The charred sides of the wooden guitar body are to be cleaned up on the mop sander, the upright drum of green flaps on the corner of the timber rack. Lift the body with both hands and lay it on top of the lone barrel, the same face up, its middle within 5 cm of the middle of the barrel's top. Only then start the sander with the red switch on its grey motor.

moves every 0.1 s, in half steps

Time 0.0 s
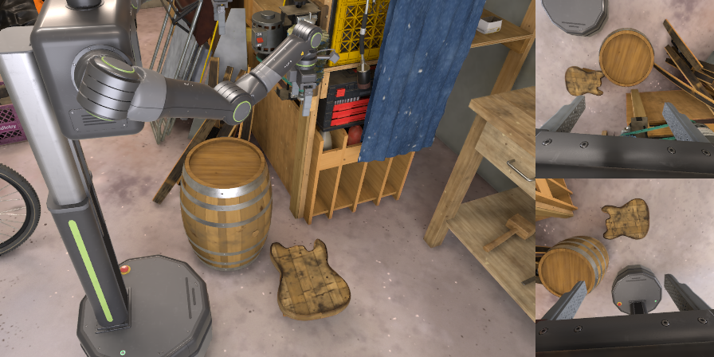C543 R533684530500600500521500402110e481655484 L466659611500600500479500598110e401632629

R498498497500500500476 L498498497500500500476
R503508491504502499500 L507510493497498495500
R511522481511504502500 L523530487495496489500
R521540470518506505500 L539550479492492481500
R529550460524510503500 L553566472488490474500
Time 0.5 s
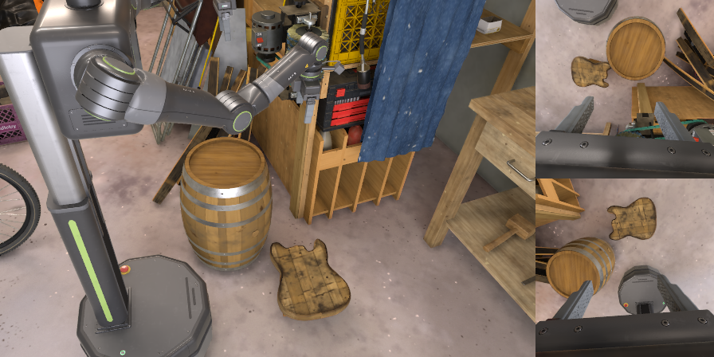C543 R537690526498600510517510402086e483659480 L473668609510599495475508597086e401638628

R530556454526510502500 L558570469486488471500
R526556452527510501500 L557568467485486469500
R521552452526510500500 L554562469485486467500
R517550453524512501500 L551558471486486468500
R514546455523510499500 L548552471486486468500
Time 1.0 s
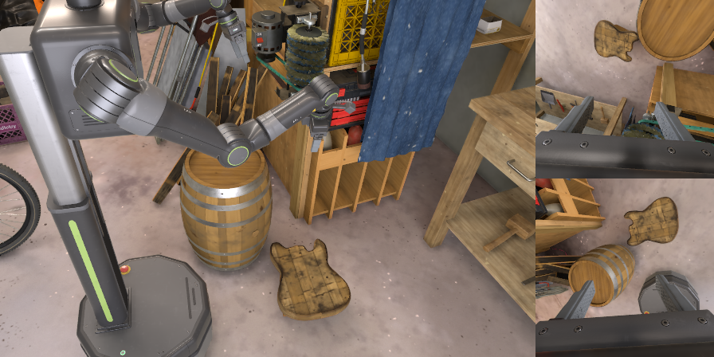C543 R543705514499594533507533406086e482673463 L488686601539591484469529590086e398657620

R512544453522510497500 L546546472486486468500
R511540455522510497500 L544542476486484468500
R506538455522510497500 L541536478489484469500
R503534457521510496500 L536530479489484469500
R500532460520508494500 L535526480489484469500
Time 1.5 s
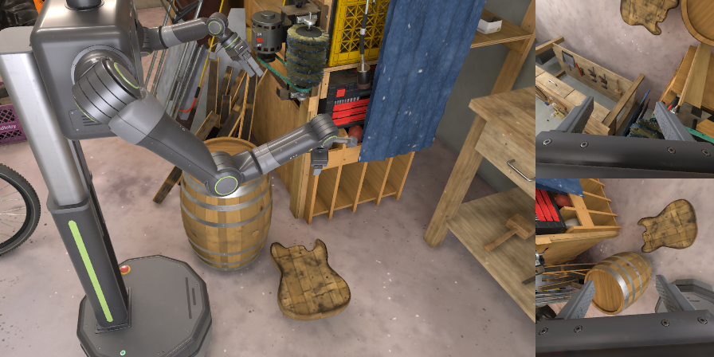C543 R546716502506585552500552414086e477684448 L500697595566573482467549581086e394674609

R498528461520508494500 L531522485491484468500
R496526462518508495500 L527518487492484469500
R496524464518508495500 L524514486492484469500
R496522464520510494500 L523510487494482468500
R494520466520510494500 L521506491494482468500
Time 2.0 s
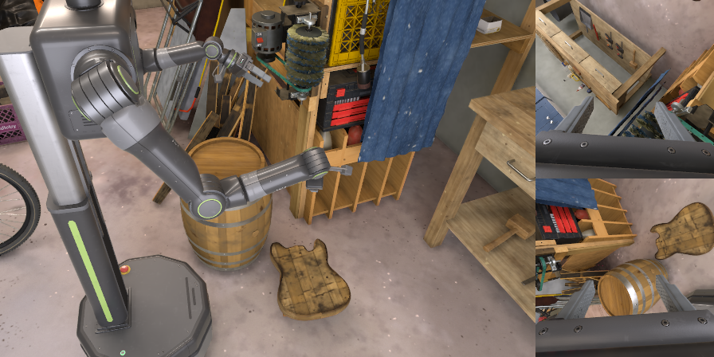C543 R545723493514575564497565424086e469692435 L507701592585552488472563572086e389686595

R492516469519508492500 L517504493494482468500
R491514472517508493500 L514502496494482468500
R491514472517508493500 L511498498495482470500
R492512474519508492500 L509496499496482469500
R492512477519510492500 L506496498496480469500
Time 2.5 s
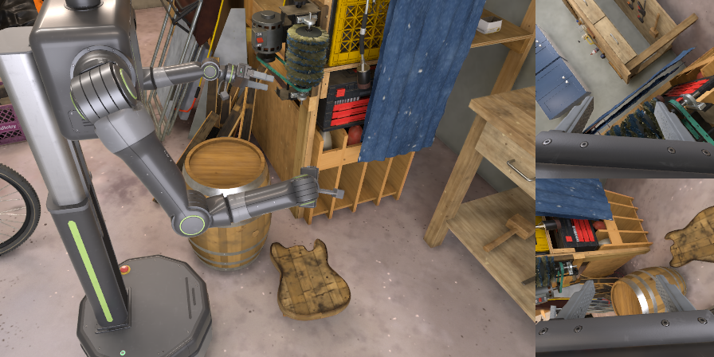C543 R543727485525560576496579438086e460697426 L512702591598521503481575563086e386695580

R491510479517510493500 L504494499496480469500
R491508479517510493500 L503492501496480469500
R492506481514510493500 L501494502496482472500
R495506484513508494500 L499494498496486476500
R495504489513508494500 L499494498498486479500
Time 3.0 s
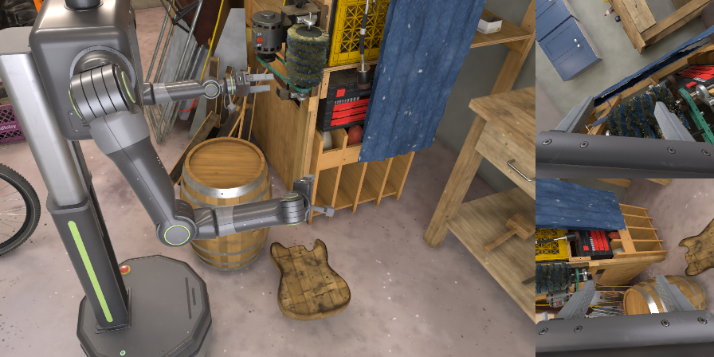C543 R542730481535547581496587451086e452699420 L513700591598496519492581558086e387700566

R495506489513510494500 L498496501497482478500
R494508487514510493500 L498496501495480474500
R495506484516512495500 L497498499496480472500
R496508486516514495500 L499500496495480470500
R495508489514514493500 L498502494495478470500
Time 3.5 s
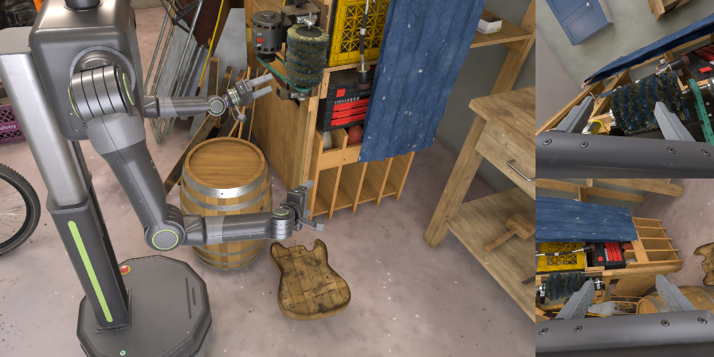C543 R541732478545535582496593462086e445701418 L513700592590476536501584555086e392703555

R496510491514514493500 L498504494493478471500
R496508491516514495500 L502508492491478472500
R496510493516514495500 L502512489491478472500
R496510493516514495500 L505516485489478472500
R496512493514516496500 L506520484487480473500
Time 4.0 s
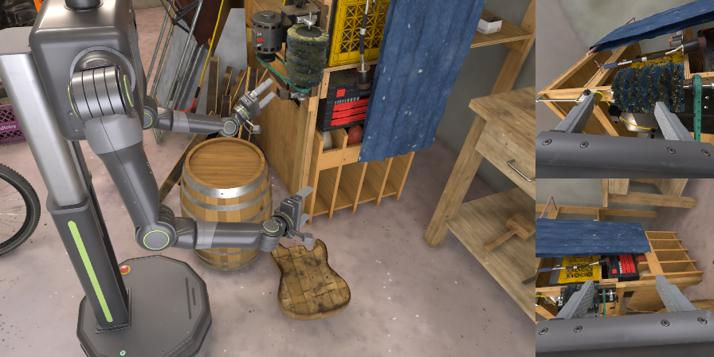C543 R540735475558521579497597476086e440702419 L514703589571457556513586549086e406704544

R496512493514518496500 L508524480488478474500
R495510492516518495500 L510526475488478474500
R495508489517518493500 L510526467487478473500
R496508486517520493500 L509526463486476476500
R496506483516520495500 L506518462490478481500
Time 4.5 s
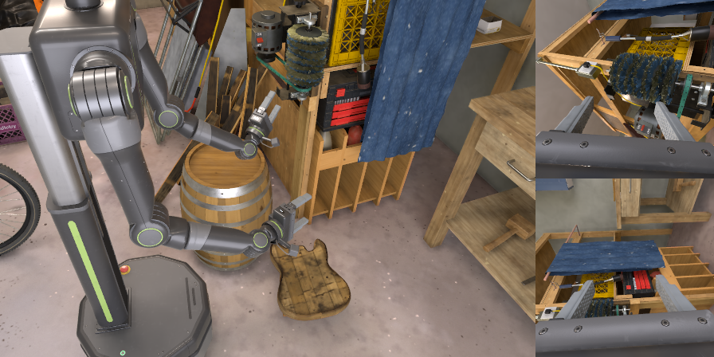C543 R540738473572506570499600492086e435703422 L517711581547451574525587543086e429699538

R497504481513518494500 L501510466495482484500
R498498482510514493500 L495502474497486488500
R497496488507510496500 L495498484498490494500
R497496492503506498500 L495496492
R498498497502502499500 L494496499499498498500
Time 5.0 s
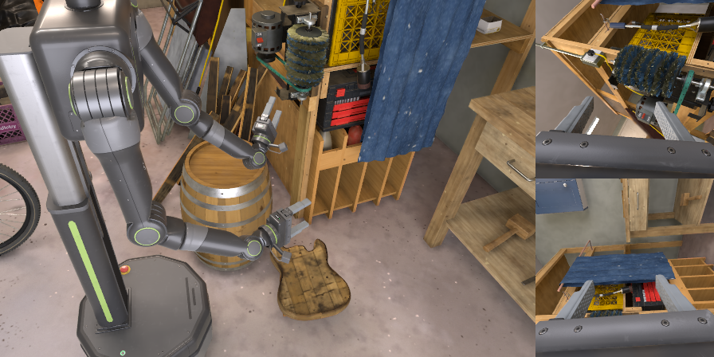C543 R540739468579498561503600500086e433704424 L517712574533449580527586543086e443692535

hold
R498498501 L498498501
hold
hold
hold
hold
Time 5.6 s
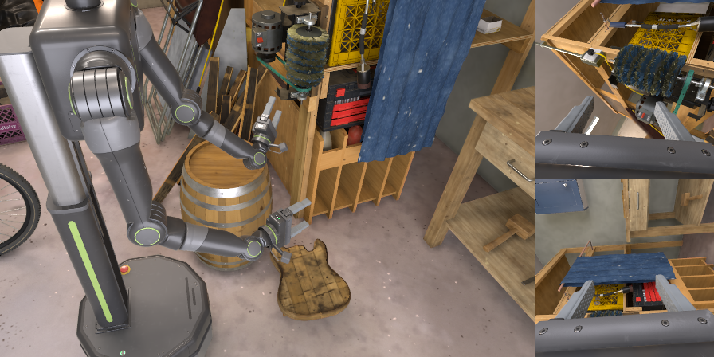C543 R540739468579498561503600500086e433704424 L517712574533449580528586543086e444692535

L496496501
R497496502 L494494502
R495496503
hold
L496498501
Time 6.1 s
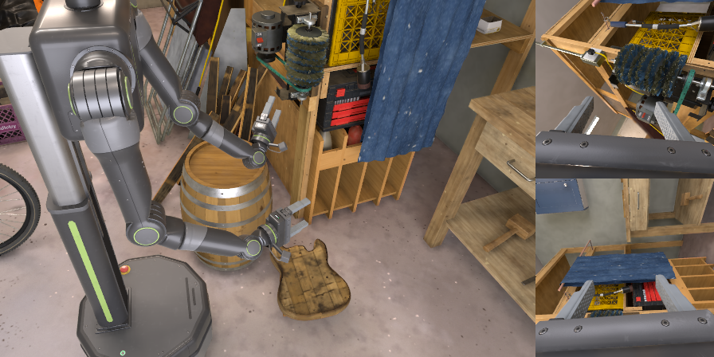C543 R539738469579498561503600500086e433704424 L517712575533449580528586543086e442693535

hold
hold
R497502499 L496502501e507502503
R497508499e504510499 L496508501e507508503
R498516501e504518499 L498516501e507516503
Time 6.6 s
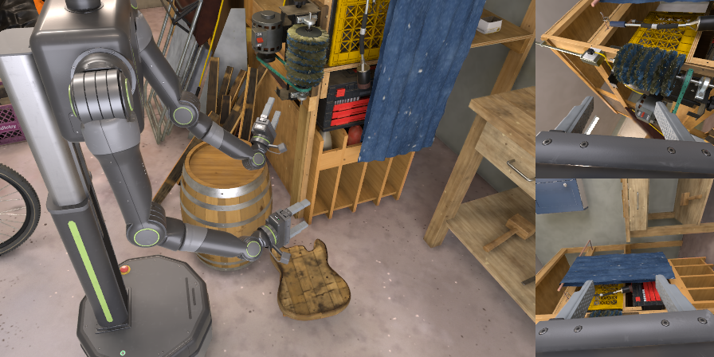C543 R539740469579498561503600500086e433705424 L516714575533449580528586543086e442694535

R498524501e504526502 L498522501e506524501
R498530501e503534501 L498530501e504532502
R498536501e504540499 L498538501e507536503
R497544499e506542501 L496544501e512536504
R497550499e511540502 L496548501e525528505
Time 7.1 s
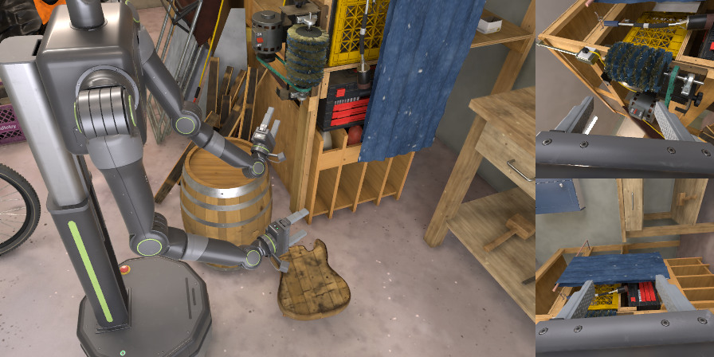C543 R539751469579498561503600500086e433714424 L516725575533449580528586543086e443703535

R500546500e511538502 L498546501e525526505
R500540500e506540501 L498538501e511534502
R498536501e503540501 L496536501e503540501
R497536499e503540501 L496536501e503538501
R497538499e506540501 L497538499e508536502
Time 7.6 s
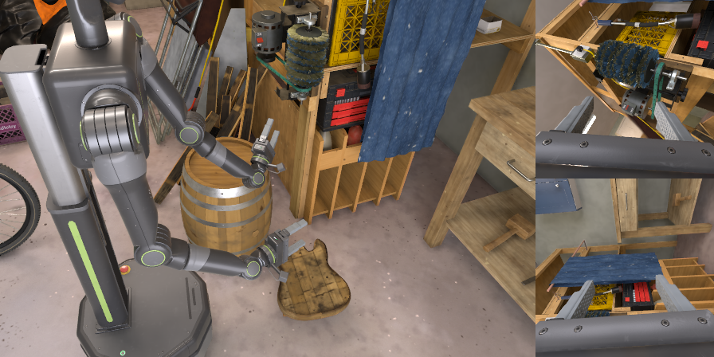C543 R539763469579498561503600500086e434725424 L516736575533449580528586543086e445713535

R498542501e506540501 L498540501e511534502
R498538501e504540502 L498538501e504540502
R498538501e504542502 L498538501e504540502
R498538501e503542501 L496536501e500542500
R498540501e506540501 L496538501e506538501
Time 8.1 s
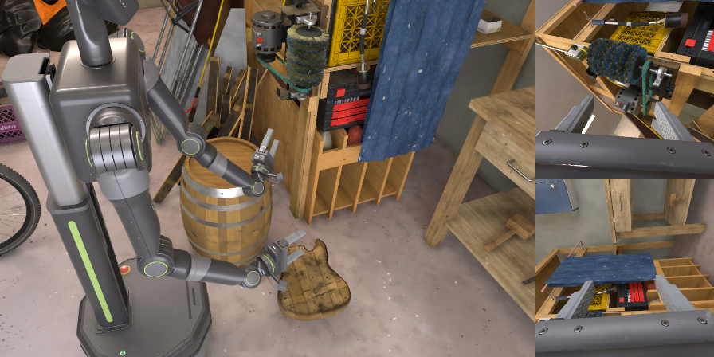C543 R539774469579498561503600500086e434737424 L516748575533449580528586543086e445724536

R498538501e506540501 L497538499e507536503
R497538499e503540501 L497536499e504538502
R497536499e503540501 L497536499e501540502
R497540499e506540501 L496540501e508536502
R500540500e506540501 L498538501e507536503
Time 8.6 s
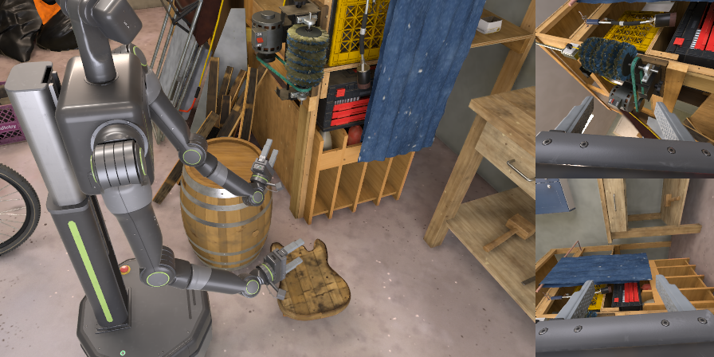C543 R539784469579498561503600500086e434748424 L516758574533449580528586543086e446735535

R500536500e503540501 L498534501e501540502
R498538501e504540502 L496538501e504538502
R497538499e503540501 L496538501e506538501
R498538501e504540502 L498538501e507538503
R498540501e506540501 L498538501e507538503
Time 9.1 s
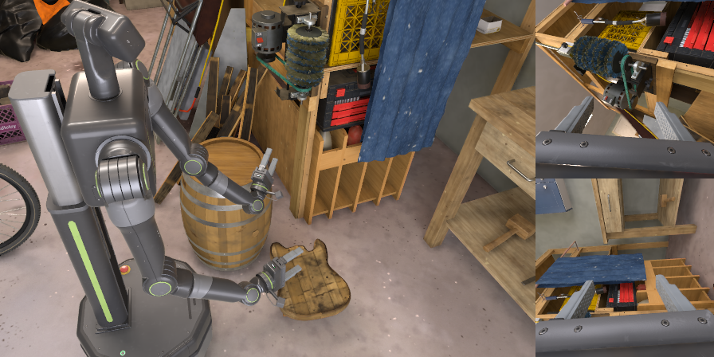C543 R539795469579498561503600500086e434759424 L516769575533449580528586543086e446746536

R498538501e503540501 L498536501e498542501
R500538500e503540501 L496538501e501540502
R497538499e503540501 L496538501e503538501
R498538501e503540501 L497538499e506536501
R498538501e503540501 L497536499e506538501
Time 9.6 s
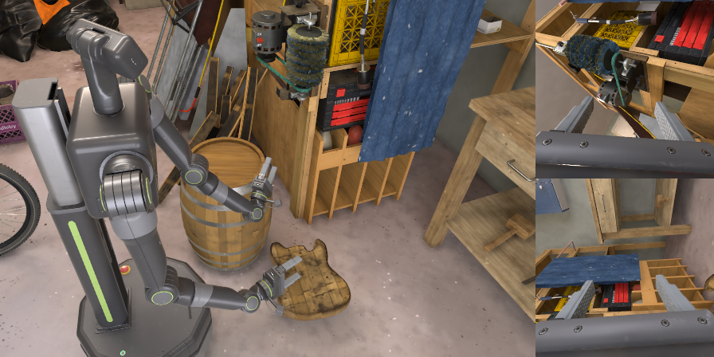C543 R539808469579498561503600500086e434770424 L516781575533449580528586543086e445757535

R500536500e503540501 L498536501e501540502
R500538500e503540501 L498536501e501540502
R497540499e503540501 L497538499e504538502
R497536499e501540502 L497536499e501540502
R498530501e497540499 L498530501e490546499
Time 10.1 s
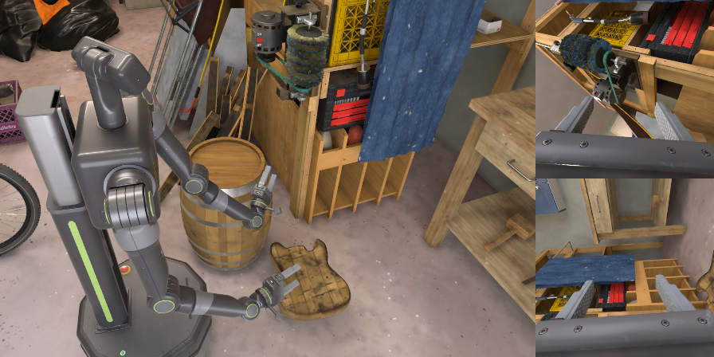C543 R539818469579498561503600500086e433781424 L516792575533449580528586543086e445769535

R498522501e497536499 L498522501e482546498
R498514501e500524500 L496514501e490528499
R499508498e503510501 L497506499e501508502
hold
R498500501
R498498501
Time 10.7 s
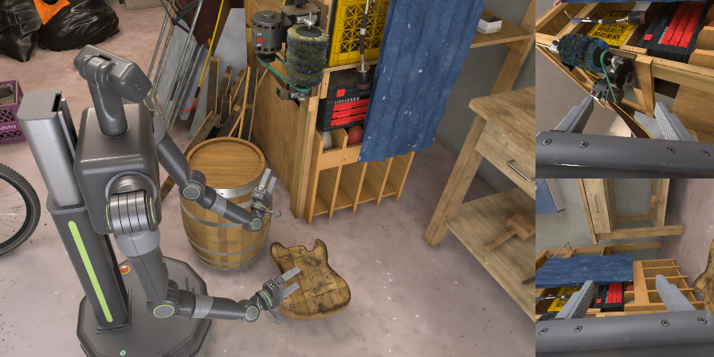C543 R539821469579498561503600500086e433787424 L516795575533449580528586543086e442776535

hold
hold
R498502501 L498500501
R498506501e503506501 L498506501e504504502
R498512501e503516501 L498514501e501514502
R500520500e503524501 L497520499e501522502
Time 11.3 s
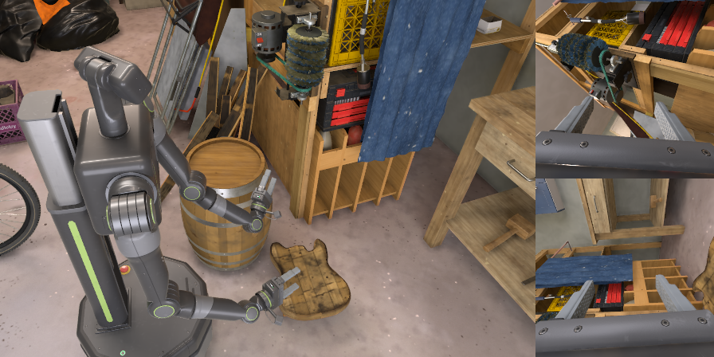C543 R539823469579498561503600500086e433788424 L516797575533450580528586543086e442777535

R499528498e503530501 L497526499e503528501
R499534498e503536501 L497534499e504534502
R498542501e504540502 L498542501e509534503
R498548501e508540502 L498548501e520530506
R498548501e508540502 L498546501e522528505
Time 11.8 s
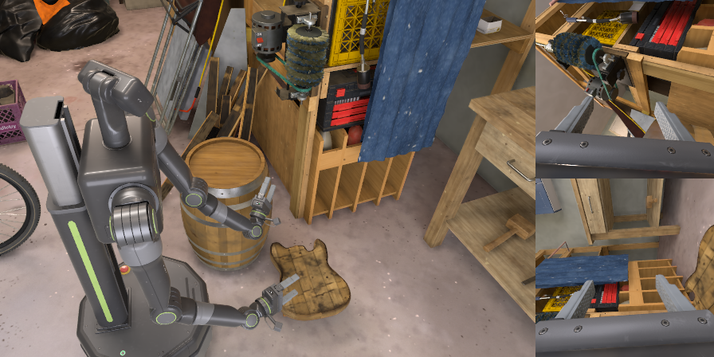C543 R539832469579498561503600500086e433798424 L516806575533449580528586543086e444786535

R500544500e506540501 L498542501e517530503
R500538500e503540501 L498540501e508536502
R500536500e503542501 L497538499e501540502
R498538501e503540501 L497538499e500540500
R498540501e503540501 L497538499e506538501
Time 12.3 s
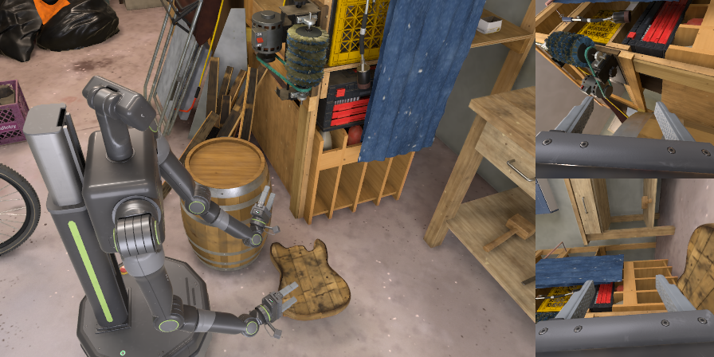C543 R539846469579498561503600500086e434809424 L516819575533449580528586543086e445797535

R498538501e503540501 L498536501e503538501
R500536500e503540501 L498534501e498540501
R499538498e503540501 L498538501e506536501
R499538498e503540501 L497540499e506536501
R498538501e503540501 L498538501e501540502
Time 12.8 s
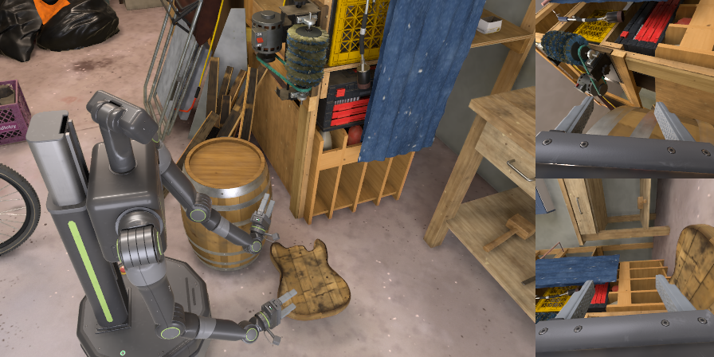C543 R539857469579498561503600500086e434820424 L516830575533449580528586543086e446807536

R498540501e503540501 L498540501e506538501
R498540501e503542501 L498538501e504538502
R500536500e503540501 L497536499e500540500
R500536500e503540501 L497536499e498540501
R500540500e503540501 L499538498e508536502
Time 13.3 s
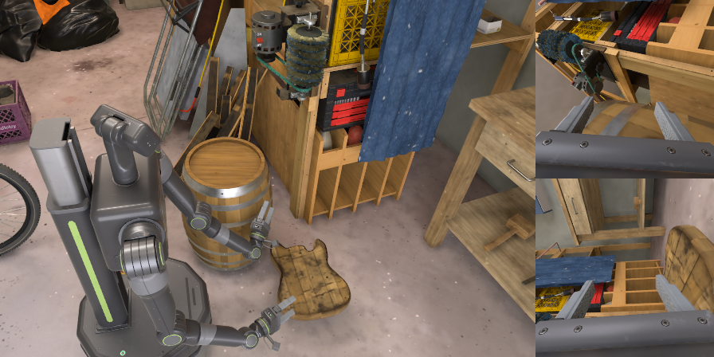C543 R539867469579498561503600500086e434831424 L516840575533449580528586543086e445819535

R500540500e503540501 L498538501e506538501
R498536501e500540500 L498536501e498542501
R497538499e500540500 L498538501e501540502
R499540498e503540501 L499540498e508536502
R500538500e503540501 L498538501e501540502
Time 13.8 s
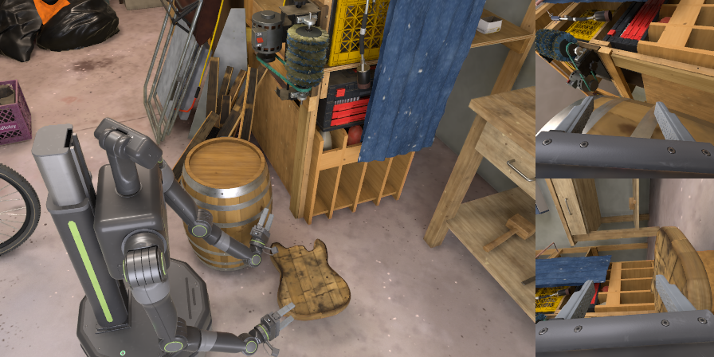C543 R539879468579498561503600500086e434842424 L516853575533449580528586543086e446830536

R500536500e501540502 L498536501e498542501
R498540501e503540501 L497540499e506538501
R498540501e503540501 L499538498e503540501
R500538500e501540502 L498538501e501540502
R500536500e501540502 L498538501e500540500
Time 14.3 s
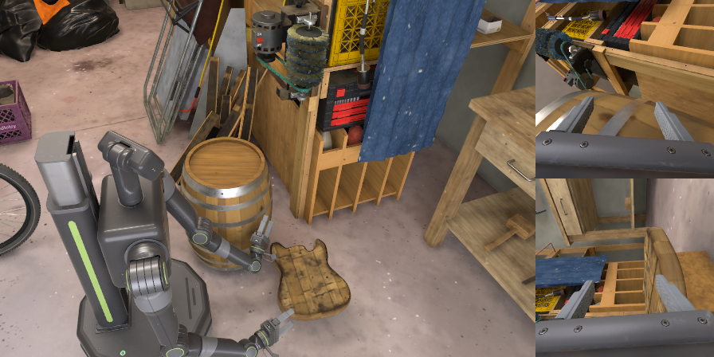C543 R539890469579498561503600500086e434854424 L516864575533449580528586543086e445841535

R500540500e503540501 L498540501e506538501
R498538501e501540502 L497538499e500540500
R500538500e501540502 L498536501e498540501
R500534500e500540500 L498532501e493544500
R500528500e494540499 L500528500e483550497
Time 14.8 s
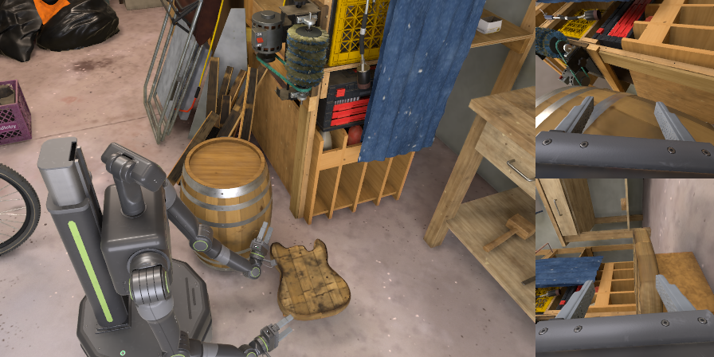C543 R539901469579498561503600500086e434865424 L516874575533449580528586543086e445853535

R497520499e494532499 L499520498e483540497
R497512499e498518501 L497512499e494522499
R500506500e503506501 L498504501e504504502
R500502500
hold
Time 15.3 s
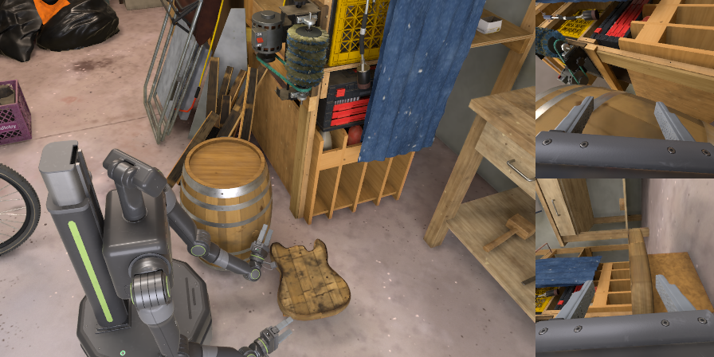C543 R539904469579498561503600500086e433870424 L516878575533449580528586543086e442859535

hold
R501504504500500500503 L492516498498502504503
R503508508502500499500 L485536495494504509500
R504512514502502499500 L480556494490506514500
R507514517 L481568496485508517500
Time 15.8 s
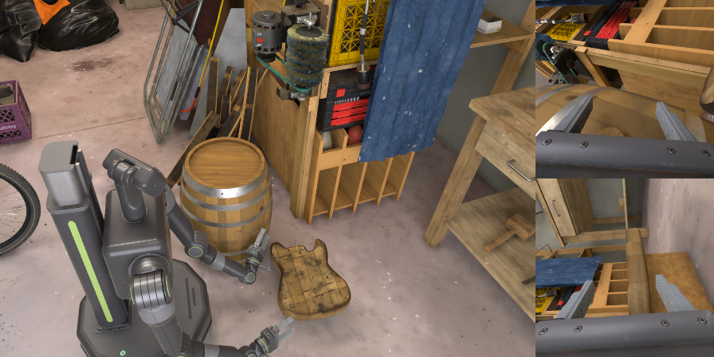C543 R540906470580497560503600501086e435869425 L514885574538455581523589539089e440860534

R506516520502502499503 L483576497482510519500
R507516522502502499500 L489576498482514519500
R510516522500504500500 L498574501482516519500
R511514524501504502500 L509566503482516519500
R511512528501504502500 L521556503480518518500
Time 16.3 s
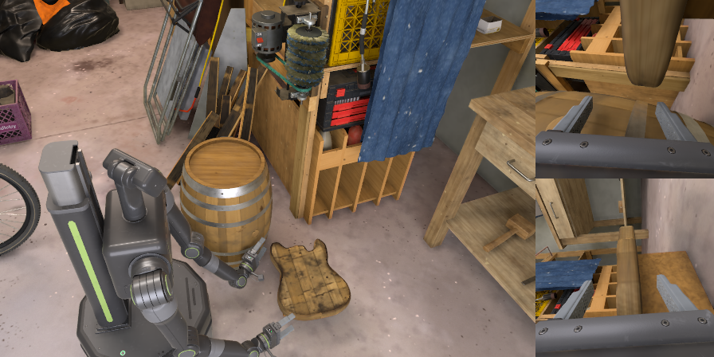C543 R542910476581496558503600502089e441868431 L513905574555477581510597521089e435862534

R514508529499506503500 L531546504481522515500
R518504531498508504500 L546532501483524514500
R522502533498508504500 L558520498483524511500
R523500531499508503500 L557506491487522506500
R520496527499508503477 L548496485491520504477
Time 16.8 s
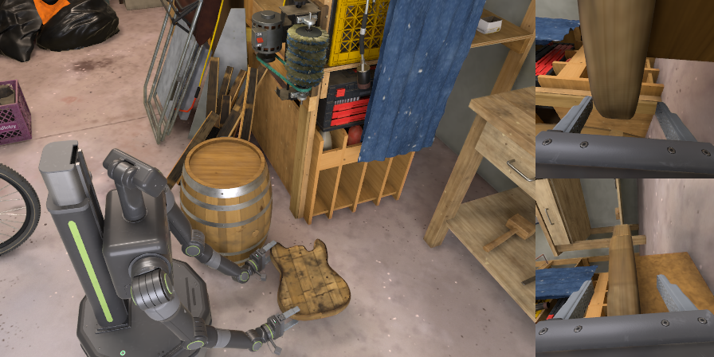C543 R548912486586499552501600501089e447866438 L526913573573497568501600503089e436862537

R519496521498508501500 L536490481494514502500
R515496516498506501500 L524490482497510502500
R511498509498504501500 L516494485
R506498506500502500500 L506496491498502501500
L502496496
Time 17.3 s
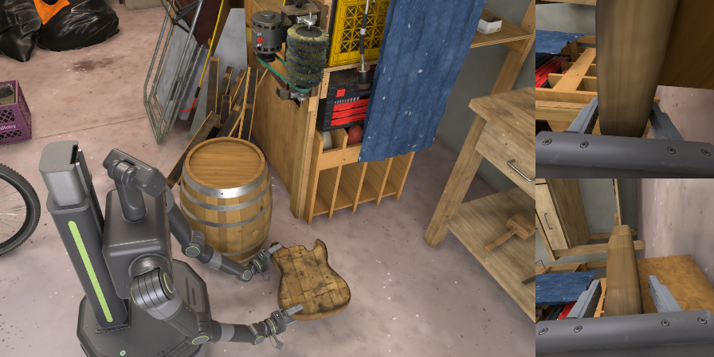C543 R551912489588500548500600500066e451865442 L532912569578500563500600500066e436862536

R500498500
hold
R499498498500500500460 L500498500500500500460
R499498498500500500460 L500498500500500500460
R500498500500500500460 L497498499500500500460
L497498499
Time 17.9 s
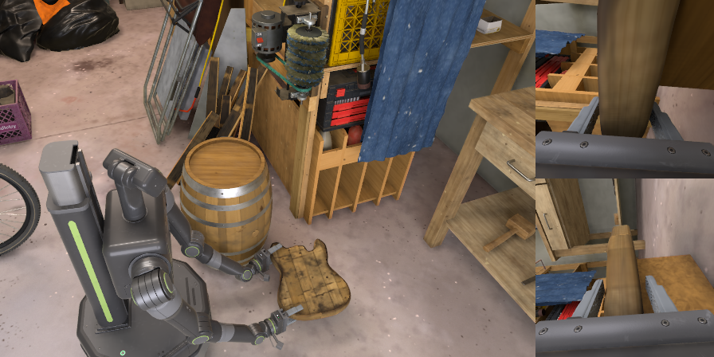C543 R551912489588500548500600500058e451865442 L532912569578500563500600500066e435862536

R500498500500500500460
R499500498500500500460 L500498500499500498460
R499502498500500500490 L500500500500500500460
R497502499500500500490 L498504501500500500490
R497502499500500500490 L498502501500500500490
L498502501500500500490
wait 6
